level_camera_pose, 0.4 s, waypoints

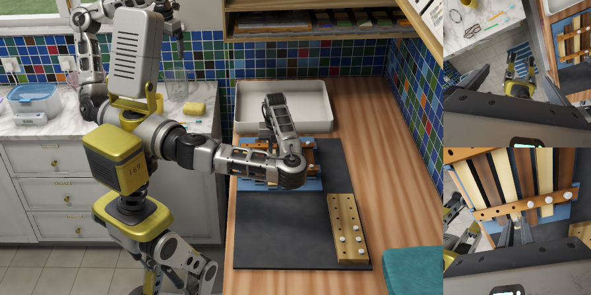R 129 1007 1286, 0 100 0, 100 0 -6, 15. L -228 705 1515, 0 100 0, 79 0 -62, 110. Base. Camera 1132, -3 60 80, 100 6 0
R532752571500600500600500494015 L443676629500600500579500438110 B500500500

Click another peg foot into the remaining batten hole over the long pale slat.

R531757574500600500600500494000
